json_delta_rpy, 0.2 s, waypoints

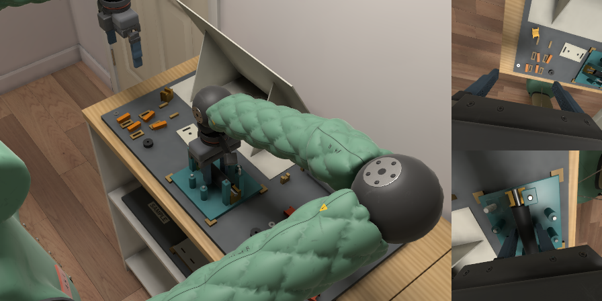R 567 90 56, 0 0 -100, -100 -4 0, 38. L 532 424 220, 0 0 -100, 5 -100 0, 110. Camera 109 -620 1033, 39 56 -73, 82 -57 -1

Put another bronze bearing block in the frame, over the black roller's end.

{"right": {"position": {"x": -0.2, "y": 0.7, "z": 40.9}, "rotation": {"roll": 0.0, "pitch": -0.2, "yaw": -0.1}}, "left": {"position": {"x": 0.4, "y": 0.1, "z": -0.6}}}
